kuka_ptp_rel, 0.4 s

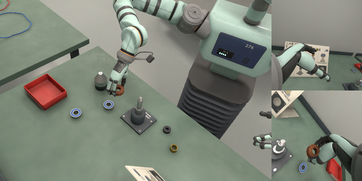R joints 79 96 -64 119 93 -77 82, 504 -348 168, 0 1 -100, 99 -17 0, 39, tips 12 13 105, 21 65 105, 4 65 105. L joints 70 53 -18 102 101 -76 90, 563 96 349, 0 -84 -55, -100 5 -8, 81, tips 13 10 103, 18 -89 104, 3 -89 105. Torso joints 223. Base. Camera 993 -79 806, -61 -25 -75, -46 88 8

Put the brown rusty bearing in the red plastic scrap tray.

R: PTP_REL {A1 -3.98, A2 2.34, A3 -4.19, A4 -11.15, A5 -3.67, A6 7.39, A7 -4.13}
R: GRIP(24.8)
L: PTP_REL {A1 0.24, A2 0.06, A3 -0.01, A4 -0.01, A5 0.09, A6 -0.11, A7 0.14}
SET_torso({t1 -1.0})
